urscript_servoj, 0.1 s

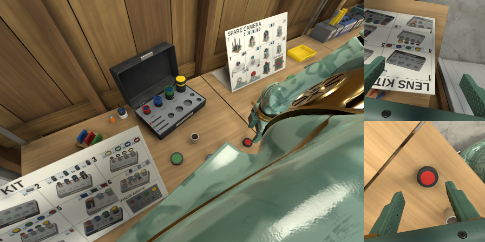R joints 25 103 -85 122 67 -37 2, 154 -487 878, 0 0 -100, -71 70 0, 61. L joints 80 62 -66 127 139 -131 94, 362 268 1127, 0 1 -100, 30 95 1, 110. Torso joints 418. Base. Head -42 55. Camera 94 -48 1444, 43 -38 -82, -67 -74 0
servoj([0.4429, 1.8029, -1.4868, 2.1299, 1.1675, -0.6415, 0.0350]) # right
rq_move(115) # right
servoj([1.3902, 1.0777, -1.1482, 2.2079, 2.4290, -2.2815, 1.6356]) # left
rq_move(0) # left
set_torso([0.418])
set_base([0.000, 0.000, 0.0000])
set_head([-0.7337, 0.9592])

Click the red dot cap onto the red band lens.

servoj([0.4224, 1.7759, -1.5299, 2.0998, 1.0904, -0.5877, 0.0368]) # right
set_base([0.000, 0.000, -0.0004])
set_head([-0.7316, 0.9582])
